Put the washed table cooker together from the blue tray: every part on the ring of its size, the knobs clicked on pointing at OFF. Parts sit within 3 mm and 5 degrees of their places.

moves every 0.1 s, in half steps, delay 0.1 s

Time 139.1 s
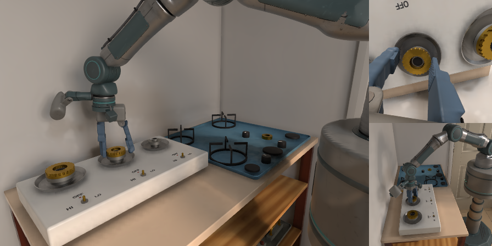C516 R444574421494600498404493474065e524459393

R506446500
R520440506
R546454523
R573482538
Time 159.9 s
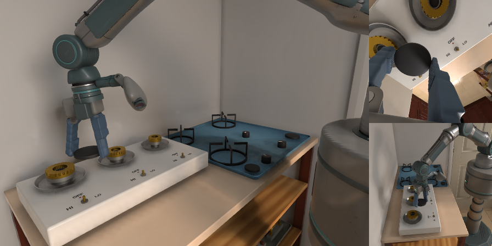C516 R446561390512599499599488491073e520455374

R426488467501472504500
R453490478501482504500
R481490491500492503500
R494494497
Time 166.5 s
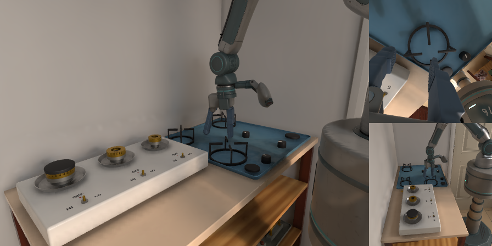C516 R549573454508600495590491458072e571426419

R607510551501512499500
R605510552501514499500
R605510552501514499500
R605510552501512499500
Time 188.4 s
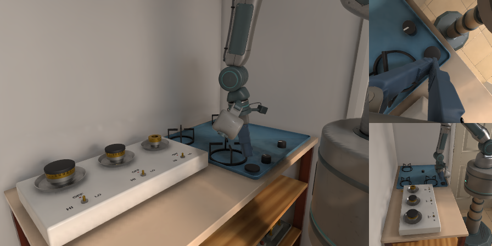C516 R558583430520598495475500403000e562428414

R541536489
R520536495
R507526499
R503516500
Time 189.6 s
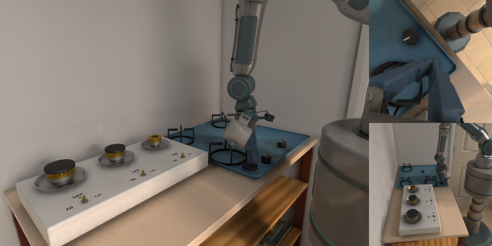C516 R563586432520598495474500403000e564430418

R494434481498506504540
R487458471494510505540
R483488467494510505540
R481512468494510505538
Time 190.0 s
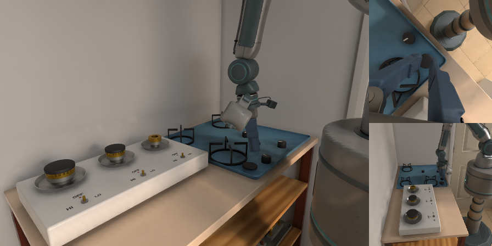C516 R560576427517598491469497405041e568422411

R488528475496508504500
R495534488
R500522497
hold
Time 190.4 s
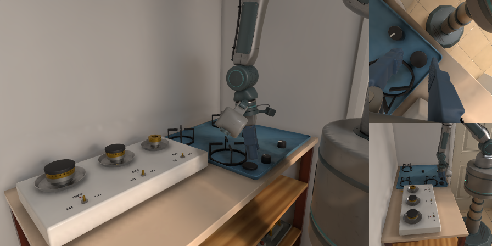C516 R558583424515598489466494406059e564427414

hold
hold
hold
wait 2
R501514499
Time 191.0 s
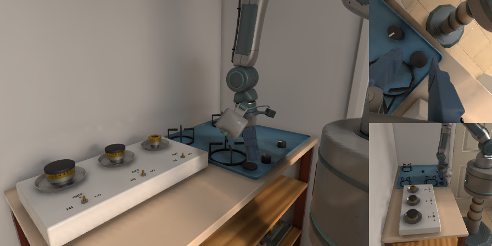C516 R559582425515598489466494406059e564427414

R501530499
R501542499499500501500
R500544500
R501534499
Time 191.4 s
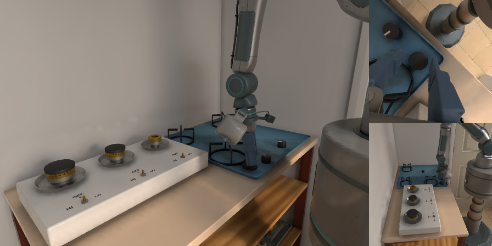C516 R558589425514598488466494406059e560433419

R501520499
R501508499
hold
R501500499
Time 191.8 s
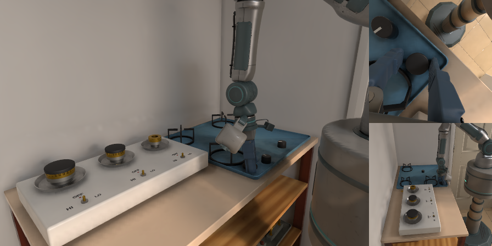C516 R558593424514598488466494406059e559436421

R501500499500500500487
hold
hold
hold
hold
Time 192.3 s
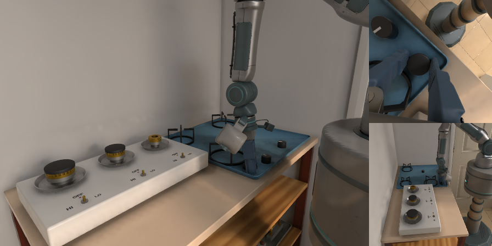C516 R558593425514598488466494406049e559436421

R501500499500500500497
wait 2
R501484499
R501466499
R501436499
R499416499
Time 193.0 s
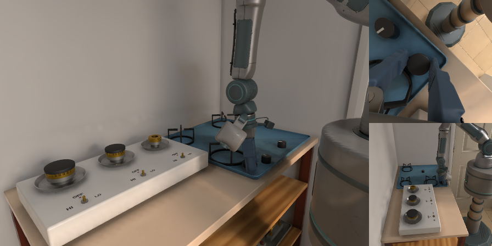C516 R558589425514598488466493406049e562430417

R494424500
R486446502
R467464509
R446470515
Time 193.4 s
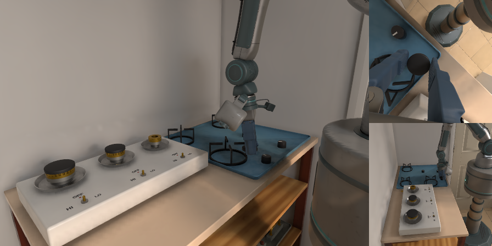C516 R556576425514598488466494406049e566421410

R421476518
R403478522
R393478525
R391478527501500501500
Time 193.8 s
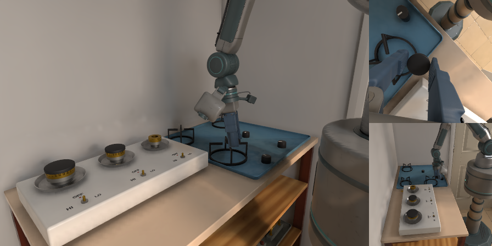C516 R538571430515598488466494406049e560424406

R391480527
R391480527
R391480527
R393478525
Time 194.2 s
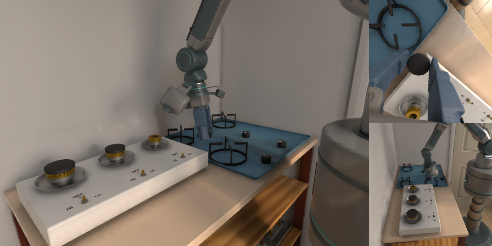C516 R515567435515598488466494406049e551430406

R393478525
R394478527
R394480527
R393480528
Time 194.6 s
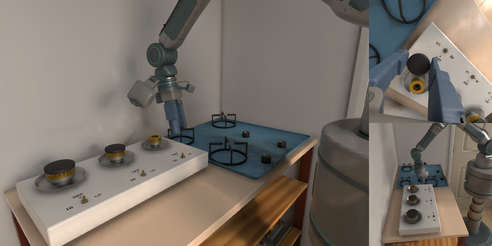C516 R492563441515598488466494406049e542441406

R394480527
R403480524
R427484518
R451488512
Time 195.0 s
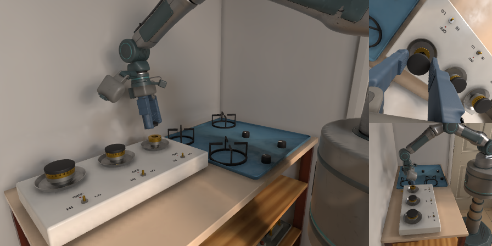C516 R473560446515598488466494406049e535453408

R479492506
hold
hold
hold
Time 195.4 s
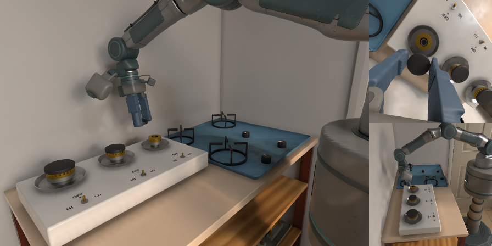C516 R466559448515598488466494406049e532459408

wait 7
R504496499
R506494500
hold
R504496499
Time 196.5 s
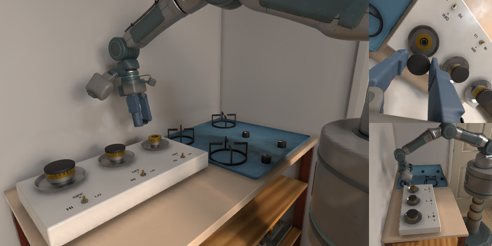C516 R466559448514598489466494406049e532459408

hold
hold
hold
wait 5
R514500495
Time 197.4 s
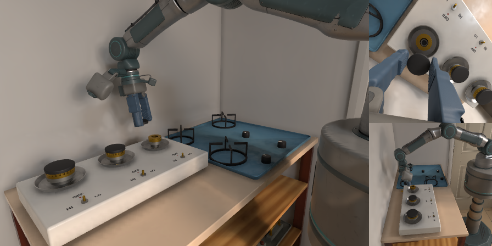C516 R466559448514598489466494406049e532459408

R529504490
R550510484
R560518480
R549526482
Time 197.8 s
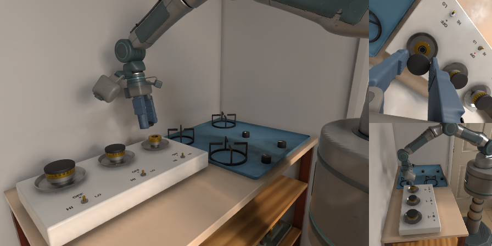C516 R474562445514598489466494406049e535451407

R529532490
R512532495
R506528497
R501518499
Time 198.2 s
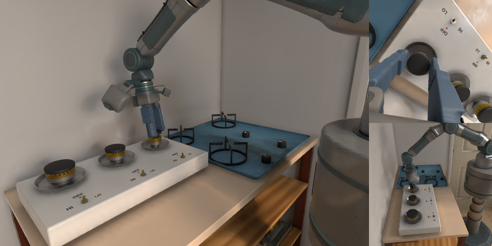C516 R478569444514598489466494406049e535452408

R503512500
R503506500
hold
hold
R504500499500500500509
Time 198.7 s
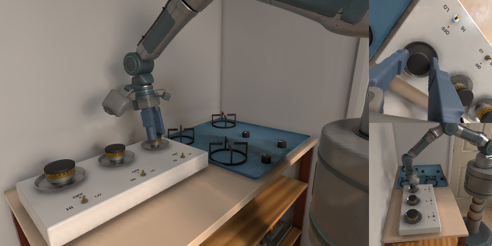C516 R478571444514598489466494406049e535453408

hold
hold
hold
hold
hold
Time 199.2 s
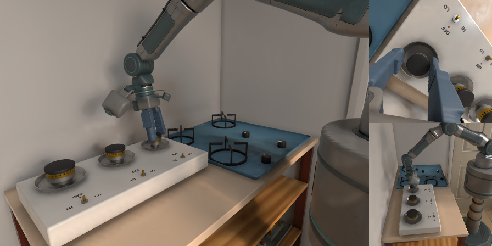C516 R478571444514598489466494406058e535453408

R501496499
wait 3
R502484496
R503468494
R507446496500502500500
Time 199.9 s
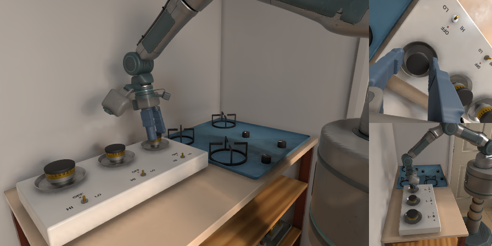C516 R477569443514598489466494406058e535451407

R517438498500506500500
R534452499501516501500
R554480499503526503500
R566500501503532503500
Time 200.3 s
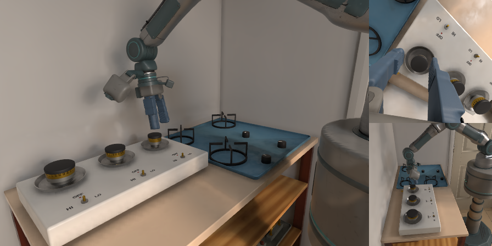C516 R484560443512599489456495410058e541442406

R568506503503532503500
R555504501503526503500
R538502500503518503500
hold
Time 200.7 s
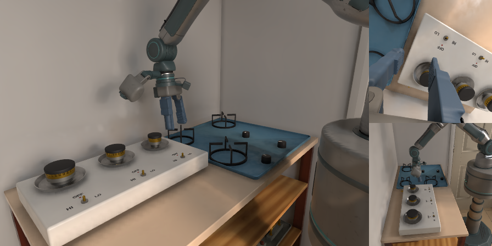C516 R495561443507599489440495420058e547435407

R507498499
hold
hold
B499504500
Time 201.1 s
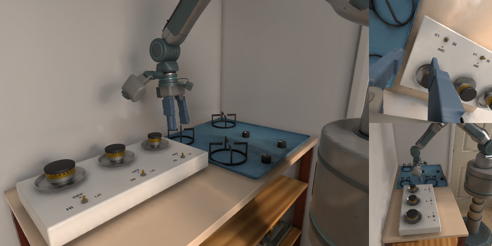C516 R495562443507599489439495421058e548434407

B497513500
B496522500
B496523500
B498514500
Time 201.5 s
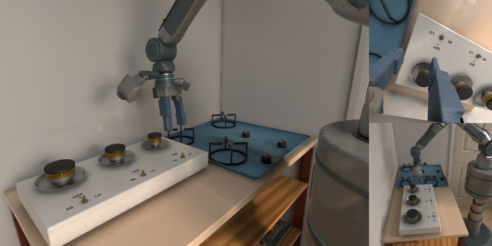C516 R490561438507599489439496421058e542434402

R504498502
hold
hold
hold
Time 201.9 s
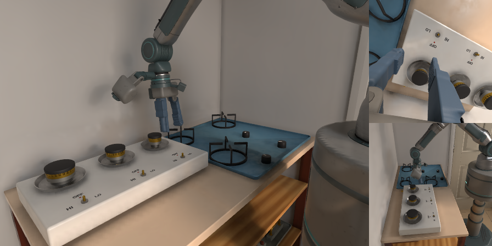C516 R489561438507599489439495421058e542434401

hold
hold
hold
R510488499500504500500
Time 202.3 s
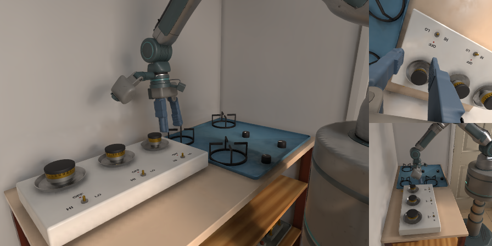C516 R489562438507599489439496421058e542435401

R520484498501508501500
R541492500503520503500
R562508503504530502500
R576516503504536502500
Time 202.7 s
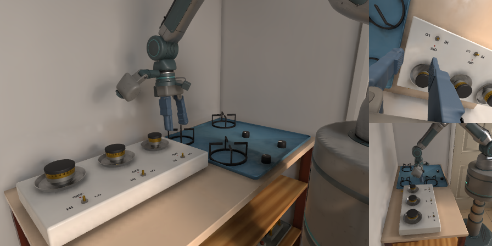C516 R494560438505599489432496427058e544431401

R582520503504538502464
R582522503506540503500
R582522503507540502500
R582522503506540500500
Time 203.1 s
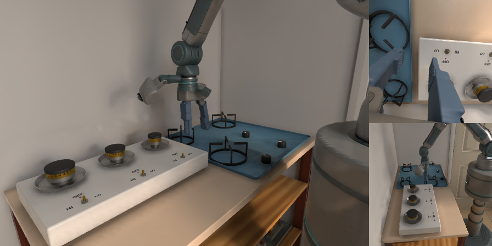C516 R513566439501600492412497452042e554425403

R582522503507540499500
R583522502507540499500
R583522502507540499500
R582522503504538499500
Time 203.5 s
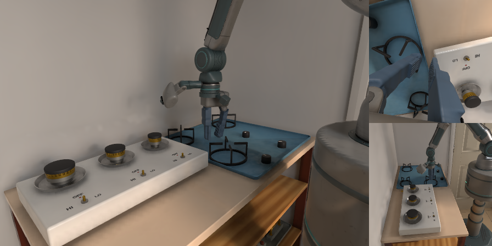C516 R530571439499600497402499480022e560423406

R576520503504536499500
R559514502506528497500
R540508502503518497500
R518502499501508499500
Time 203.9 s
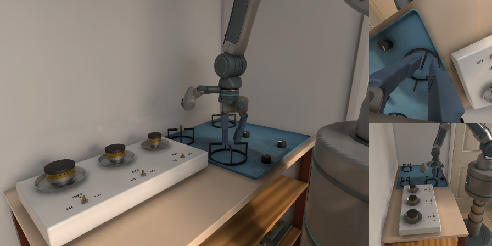C516 R542574440500600500400500500022e565423409

R507500499
R501498499501500499500
hold
R500498497
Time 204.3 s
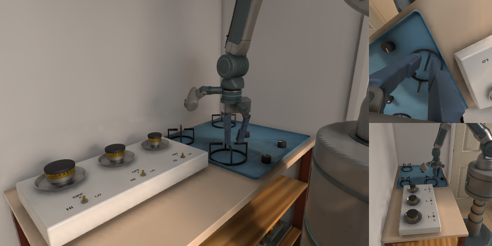C516 R543575440500600500400500502022e565423409

hold
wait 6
R499498499
hold
hold
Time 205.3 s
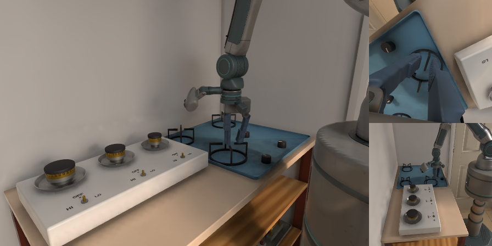C516 R543575440500600500400500501022e565423409

hold
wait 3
R504514499500502500500
R504530499
R504544499
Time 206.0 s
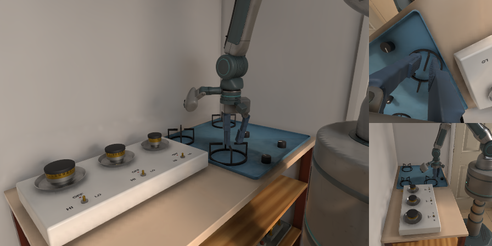C516 R543577440500600500400500502022e563425411

R503544500
R503534497
R501520499
R501508499
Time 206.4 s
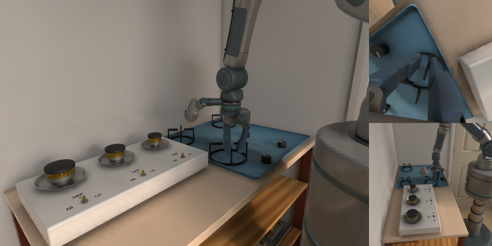C516 R543585440500600500400500502022e561431415

R501504499
hold
hold
R501498499501502501484
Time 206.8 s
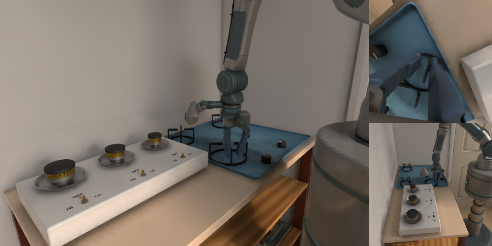C516 R543586440500600500400500502022e560431416

hold
R501496499500500500500
hold
hold
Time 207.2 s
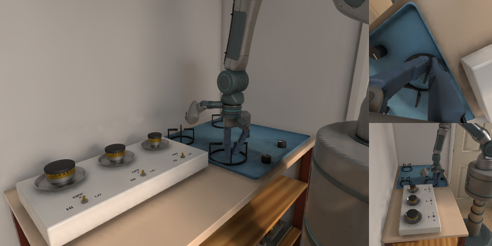C516 R543586440500600500400500503005e560431416

hold
R501498499500500500497
hold
hold
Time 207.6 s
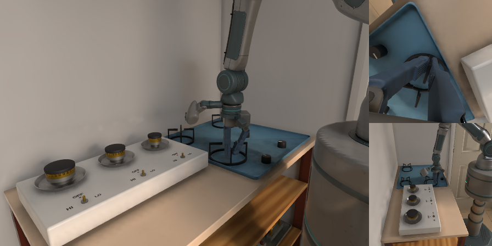C516 R543586440500600500400500503005e560431416

R500482497
R497462497
R482432492
R465410486
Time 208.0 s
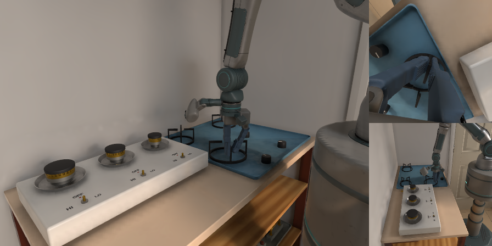C516 R543582440500600500400500503005e562426412

R439410478
R418424470
R402442465
R397452465500498503500
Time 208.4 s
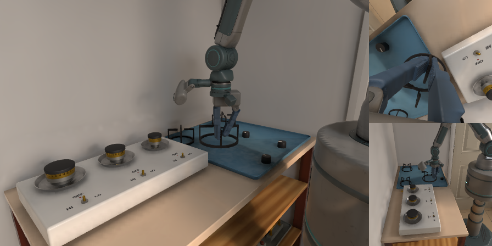C516 R529565435501600500400501503005e560418399

R395460463500498503500
R394462462
R393470460
R391476462
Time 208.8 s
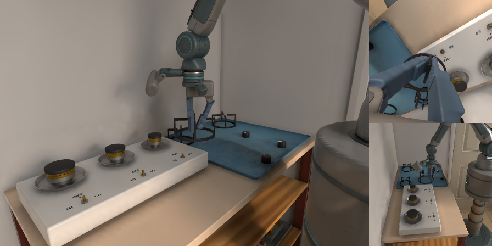C516 R506558428500600500400500502005e553419391

R390484463
R390490463501498501500
R391494462
R391494462
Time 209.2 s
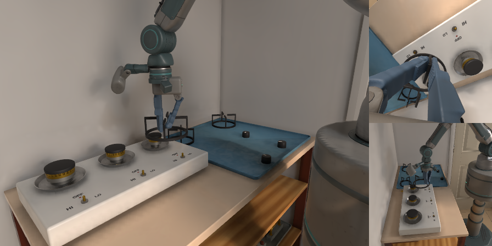C516 R483555420501600500400501502005e541425386

R391494462
R391494462
R391494462500498503500
R391494462
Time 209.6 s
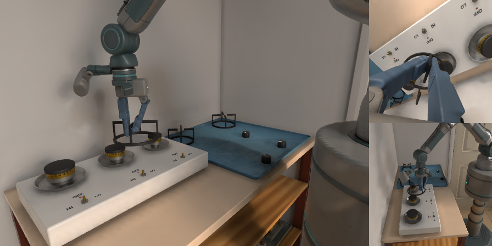C516 R459555412501600500400501501005e530436382

R391494462
R393496463
R394494465
R400494465
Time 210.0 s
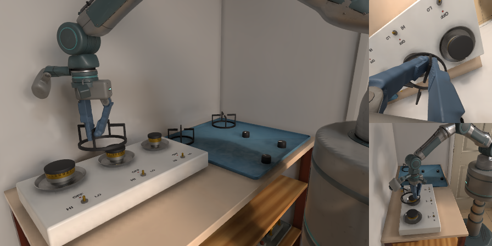C516 R439555405501600500400501501005e520448379

R423494473
R451496482
R478494493
hold
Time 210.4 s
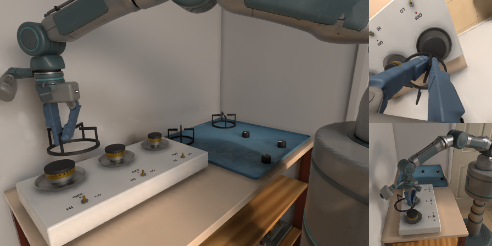C516 R422555399501600500400501501005e512466376

R503494500
hold
hold
hold
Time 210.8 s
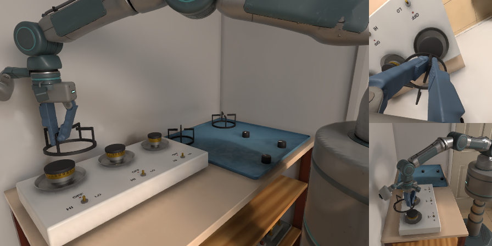C516 R420555399500600500400500501005e511468376

R506494500
hold
R507494499
hold
hold
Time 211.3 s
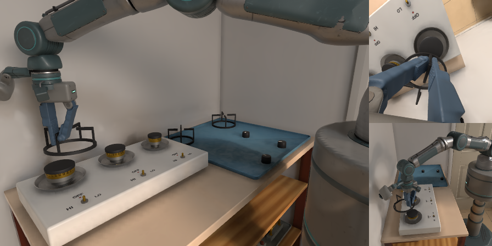C516 R421555399500600500400500501005e511467376

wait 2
R506496500503498500500
hold
R504494499
hold
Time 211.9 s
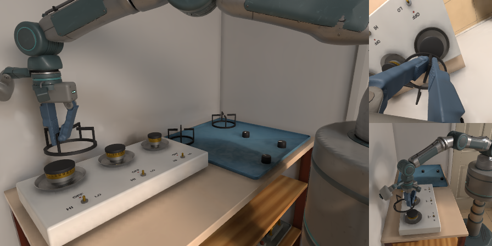C516 R421555399500600500400500500005e511467376

hold
R505496485
R503496465503500500500
R501498434508500500500
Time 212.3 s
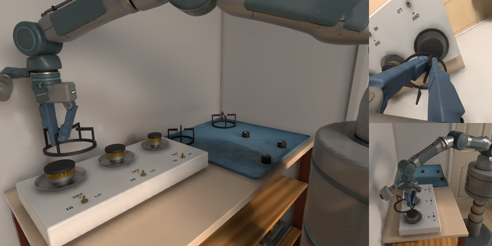C516 R421555397500600500400500500005e511466376

R501500412511500500500
R502508419508498500500
R502520443506498500500
R503532473
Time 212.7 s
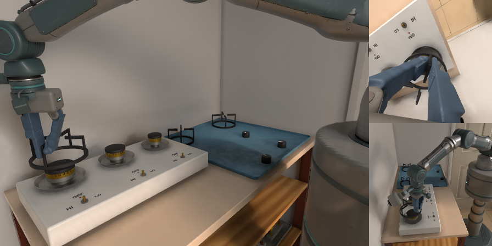C516 R420558381500600506400500499005e511463365

R503540489
R504542499
R506538500
R503528500
